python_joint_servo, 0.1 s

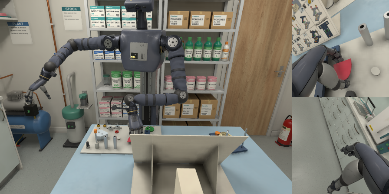R joints -3 87 -19 101 -131 43 -123, 475 -541 185, 0 0 -100, 91 -42 0, 96, tips 15 -12 123, 21 106 124, 4 106 125, -13 107 122, -28 104 102. L joints 23 18 -63 98 -8 -98 98, 448 94 28, 1 0 -100, -78 -62 0, 54, tips 15 -10 125, 23 -77 126, 6 -80 126, -10 -40 66, -21 -39 59. Torso joints 920. Base. Camera 1217 436 615, -88 -30 -37, -33 94 1
right.servo_j([-0.052, 1.511, -0.332, 1.758, -2.281, 0.753, -2.149])
right.gripper.move(0.096)
right.move_thumb(0.015, -0.012, 0.123)
right.move_index(0.021, 0.106, 0.124)
right.move_middle(0.004, 0.106, 0.125)
right.move_ring(-0.013, 0.107, 0.122)
right.move_little(-0.028, 0.104, 0.102)
left.servo_j([0.400, 0.317, -1.108, 1.704, -0.147, -1.707, 1.703])
left.gripper.move(0.054)
left.move_thumb(0.015, -0.010, 0.125)
left.move_index(0.023, -0.077, 0.126)
left.move_middle(0.006, -0.080, 0.126)
left.move_ring(-0.010, -0.040, 0.066)
left.move_little(-0.021, -0.039, 0.059)
torso.move(0.920)
base.move(0.000, 0.000, 0.000)

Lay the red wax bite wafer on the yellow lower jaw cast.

left.gripper.move(0.052)
left.move_thumb(0.015, -0.009, 0.125)
left.move_index(0.023, -0.072, 0.126)
left.move_little(-0.021, -0.040, 0.059)
